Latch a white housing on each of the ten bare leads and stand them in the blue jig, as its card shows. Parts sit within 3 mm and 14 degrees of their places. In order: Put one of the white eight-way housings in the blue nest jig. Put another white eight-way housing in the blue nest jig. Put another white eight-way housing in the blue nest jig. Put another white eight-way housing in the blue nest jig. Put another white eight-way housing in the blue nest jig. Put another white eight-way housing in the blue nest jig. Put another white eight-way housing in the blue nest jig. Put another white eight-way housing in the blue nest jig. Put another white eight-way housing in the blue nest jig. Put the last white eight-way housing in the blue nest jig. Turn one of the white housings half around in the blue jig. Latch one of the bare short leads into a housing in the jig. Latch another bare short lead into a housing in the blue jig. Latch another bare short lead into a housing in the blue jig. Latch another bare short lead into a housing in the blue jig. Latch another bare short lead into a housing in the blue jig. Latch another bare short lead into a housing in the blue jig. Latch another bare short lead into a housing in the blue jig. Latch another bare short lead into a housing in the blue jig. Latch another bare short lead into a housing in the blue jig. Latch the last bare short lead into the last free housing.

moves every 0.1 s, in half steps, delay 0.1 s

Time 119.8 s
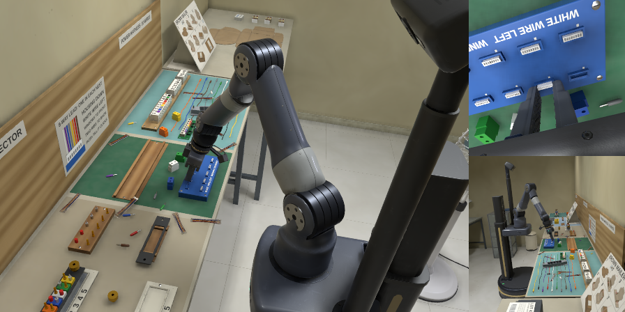C536 R472728522474596504484500401026e516602481

hold
R502494501
R502476505
R502454514502500501500
R502436535503500504500
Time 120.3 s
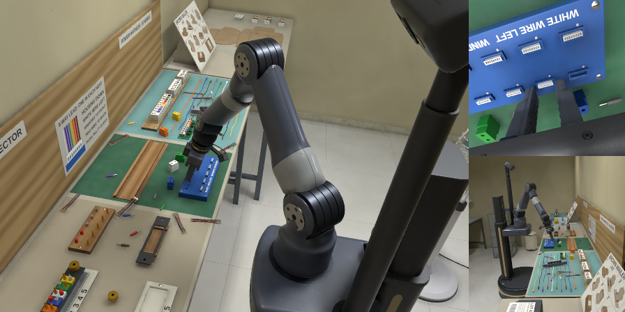C536 R472725523474596504485500401024e518599479

R502432557502502505503
R501446586
R502468605500502500500
R501486615
R501496615
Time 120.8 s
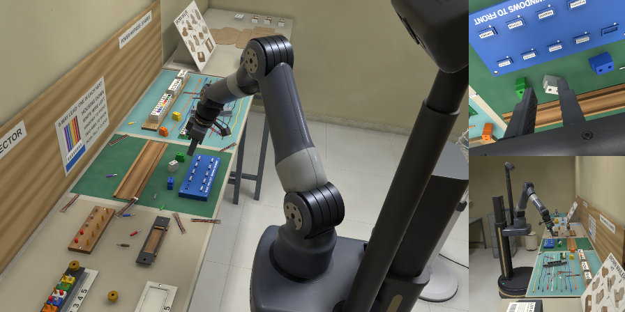C536 R472712544472596505483500401027e522603486

R501504615501500498500
R502512614502500496500
R500522597
R500530579501500498500
R499530554500498500500
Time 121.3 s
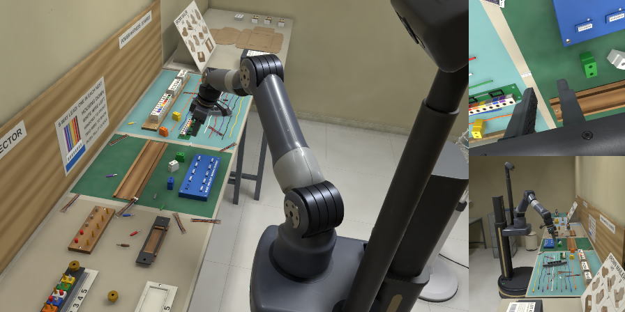C536 R472716574474596505484500401027e520625502

R501524532500498500500
R502512514
hold
hold
hold
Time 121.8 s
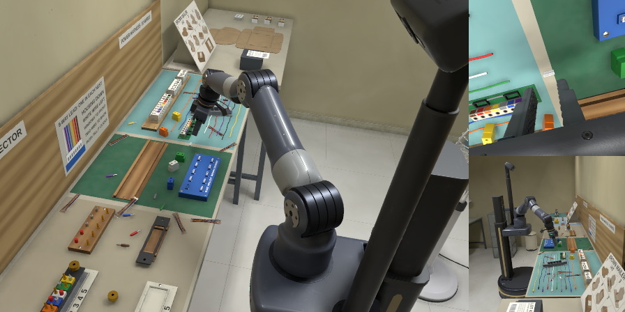C536 R472721580474596504485500401027e520631506

hold
R487508500
R472520501
R470538501
R478548500501502498500
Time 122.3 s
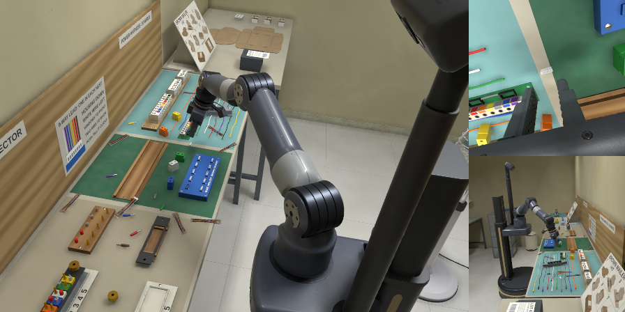C536 R467725580474596504485500401027e517637507

R488550498
R496542500
R501528498
R501516498
R501506498
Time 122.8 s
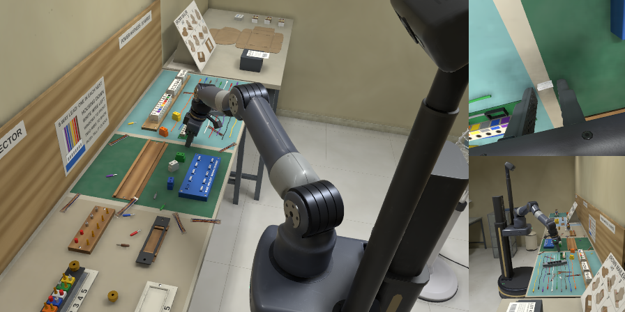C536 R466735580475597504484500401027e515643508

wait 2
R501496498500498500500
R501492498500496500500
R503490499
R503494499500500500473
hold
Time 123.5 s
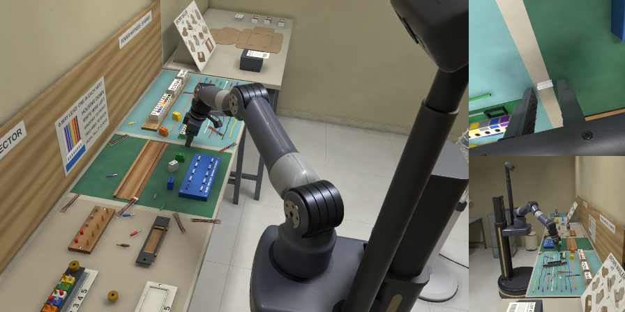C536 R466734580475597504486500401027e515643508

hold
hold
R501494498
R500474496
R501450489502500501500
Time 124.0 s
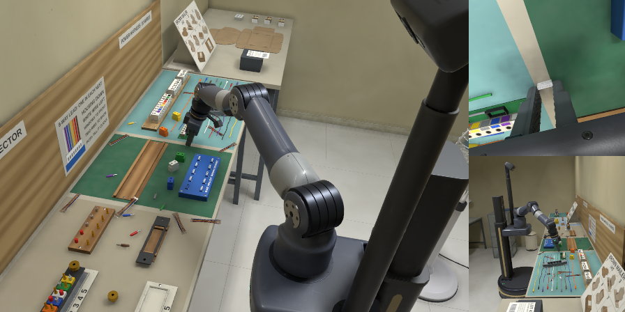C536 R466734580475597504485500401017e515642508

R502432470504500502500
R504426444503502504500
R505438415501504503500
R508460394497504501500
R507482382
